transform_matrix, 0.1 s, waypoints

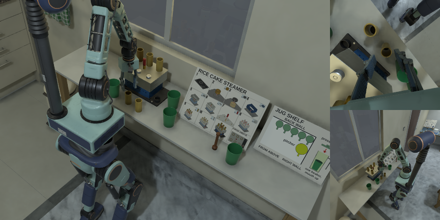R 380 94 128, 0 -1 -100, -87 49 0, 57. Base. Camera -737 -800 1308, 63 37 -69, 55 -83 6
matrix: -0.495 -0.869 -0.004 0.380 -0.869 0.495 -0.005 0.094 0.007 0.001 -1.000 0.128; gripper: 0.057
base: 0.000 0.000 0.000

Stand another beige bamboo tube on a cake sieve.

matrix: -0.502 -0.865 -0.002 0.380 -0.865 0.502 -0.007 0.094 0.007 -0.002 -1.000 0.129
